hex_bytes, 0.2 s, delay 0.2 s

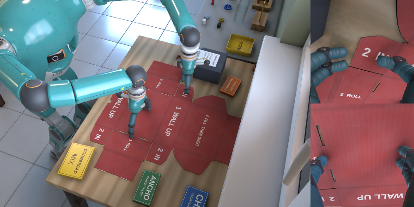R -60 983 713, 1 100 0, 37 0 93, 118, tips 0 -69 145, 12 67 147, -12 67 147. L 126 989 888, 0 99 -11, -3 -11 -99, 44, tips 0 31 130, 12 -30 131, -12 -30 131. Base. Camera 1000, 0 78 63, 100 0 0

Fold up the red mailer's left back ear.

8008008008008008002D680080D80080080080080080080081880380A800800800A6F800800800800800800800800800800800800
